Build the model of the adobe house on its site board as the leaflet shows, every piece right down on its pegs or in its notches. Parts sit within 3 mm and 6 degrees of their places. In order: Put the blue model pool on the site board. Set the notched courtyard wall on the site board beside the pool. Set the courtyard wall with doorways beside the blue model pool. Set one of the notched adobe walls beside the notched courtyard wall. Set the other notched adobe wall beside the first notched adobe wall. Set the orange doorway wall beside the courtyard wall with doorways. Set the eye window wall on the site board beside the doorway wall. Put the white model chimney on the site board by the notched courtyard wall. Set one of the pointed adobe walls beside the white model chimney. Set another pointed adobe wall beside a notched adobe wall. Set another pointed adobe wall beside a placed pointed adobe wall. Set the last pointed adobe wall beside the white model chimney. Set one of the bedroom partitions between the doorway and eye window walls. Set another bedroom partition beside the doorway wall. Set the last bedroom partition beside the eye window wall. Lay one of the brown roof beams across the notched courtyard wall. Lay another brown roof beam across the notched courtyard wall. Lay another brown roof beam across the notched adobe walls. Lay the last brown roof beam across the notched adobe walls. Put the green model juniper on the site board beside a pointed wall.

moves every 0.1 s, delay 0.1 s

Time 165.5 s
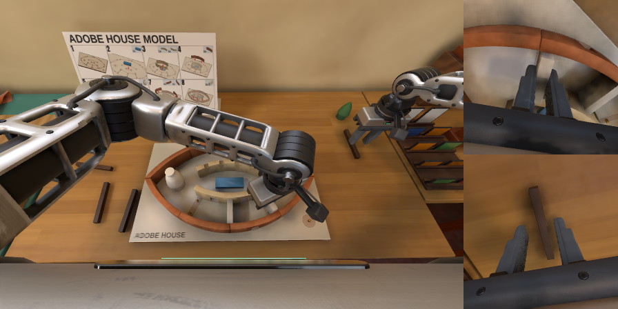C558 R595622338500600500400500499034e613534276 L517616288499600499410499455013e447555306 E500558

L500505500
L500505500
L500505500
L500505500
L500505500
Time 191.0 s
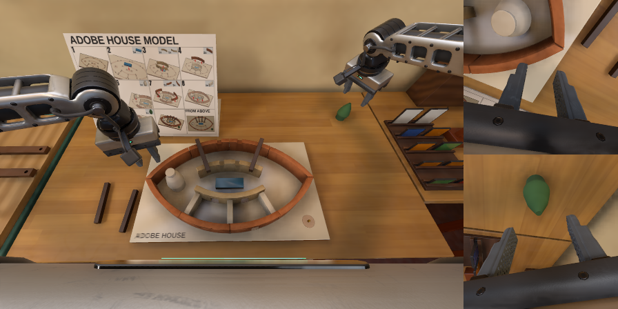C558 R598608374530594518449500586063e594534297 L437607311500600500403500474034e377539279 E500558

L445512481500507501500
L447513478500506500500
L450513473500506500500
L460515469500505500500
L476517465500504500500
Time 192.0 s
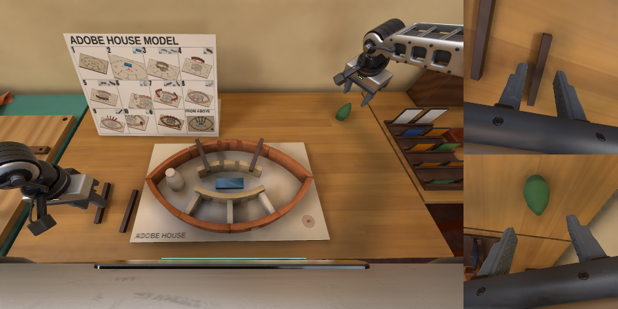C558 R598608374530594518449500586063e594534297 L404623288500600500401500489034e364531241 E500558

hold
hold
L499507506
L499515511
L499518510
L499516505
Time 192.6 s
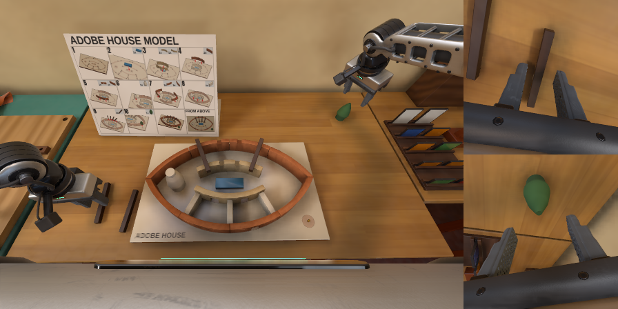C558 R598608374530594518449500586063e594534297 L403626291500600500401500489034e364533244 E500558

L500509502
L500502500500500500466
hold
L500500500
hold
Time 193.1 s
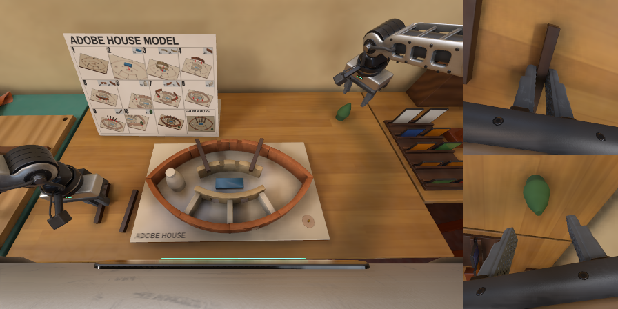C558 R598608374530594518449500586063e594534297 L403631292500600500401500489011e365535247 E500558

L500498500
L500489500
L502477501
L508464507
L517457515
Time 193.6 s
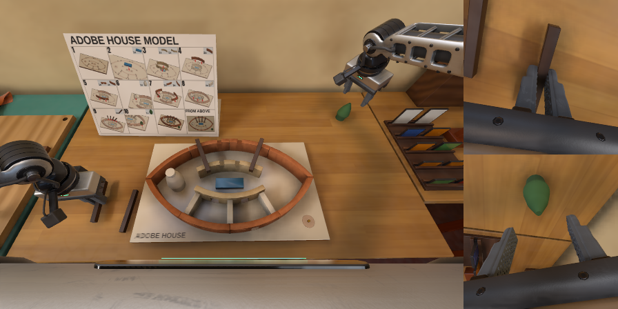C558 R598608374530594518449500586063e594534297 L403625293500600500401500489011e364533245 E500558

L529464525
L540476533499499500500e509509547
L545486538e516509559
L546491539e522510559
L548492537e527511555
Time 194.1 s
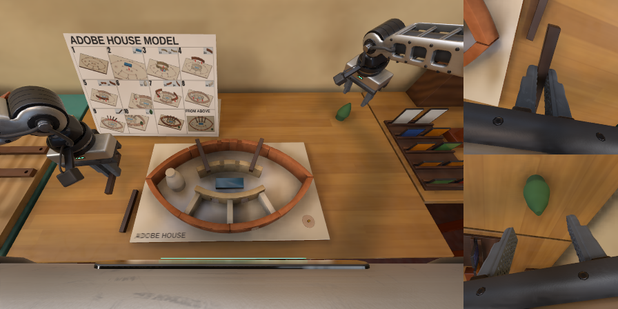C558 R598608374530594518449500586063e594534297 L421609307500600499401500488011e368535262 E500558

L550492535e531506552
L552492530e535505548
L555492523501499500500e538505543
L558492514
L560492506
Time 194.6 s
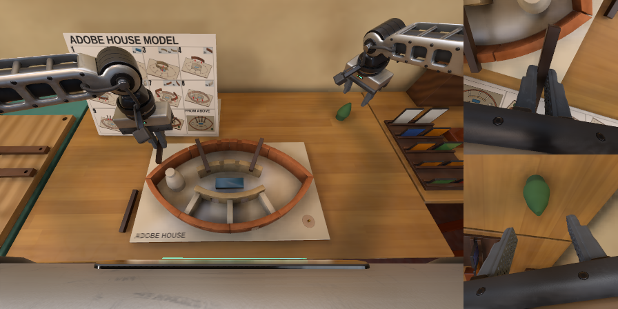C558 R598608374530594518449500586063e594534297 L449604324499600499401499488011e387539290 E500558

L561494501
L558498499
L548510499
L536522499
L519524500
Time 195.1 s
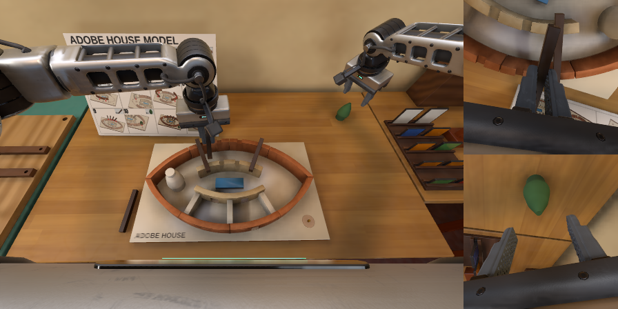C558 R597608374530594518449500586063e594534297 L481604326499600500401499487011e412542306 E500558

L506520500
L500511500
hold
L499500500
hold
L499501500500500501500
